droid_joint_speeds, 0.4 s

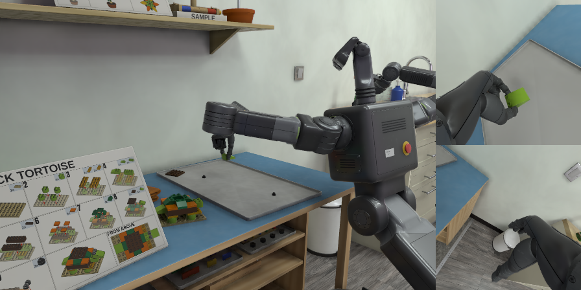R joints 68 124 -26 132 112 -66 24, 321 -388 1003, 0 0 -100, 100 0 0, 96, tips 15 -12 123, 21 106 124, 4 106 125, -13 107 122, -28 104 102. L joints 124 61 -110 116 68 -62 58, 539 250 855, 1 0 -100, -100 7 -1, 14, tips 17 -27 124, 17 -67 125, 7 -45 63, -10 -42 56, -22 -42 51. Torso joints 151. Base. Camera -657 1149 1254, 79 -57 -23, -58 -81 0

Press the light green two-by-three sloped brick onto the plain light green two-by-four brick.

[0.00, 0.00, 0.00, 0.00, 0.00, 0.00, 0.00, 0.00, 0.000, 0.000, 0.000, 0.000, 0.000, 0.000, 0.000, 0.000, 0.000, 0.000, 0.000, 0.000, 0.000, 0.000, 0.000, 0.12, 0.84, 0.03, 0.25, 0.36, 0.04, -1.05, 1.00, 0.000, 0.000, 0.000, 0.000, 0.000, 0.000, 0.000, 0.000, 0.000, 0.000, 0.000, 0.000, 0.000, 0.000, 0.000, 0.000, 0.000, 0.000, 0.000]
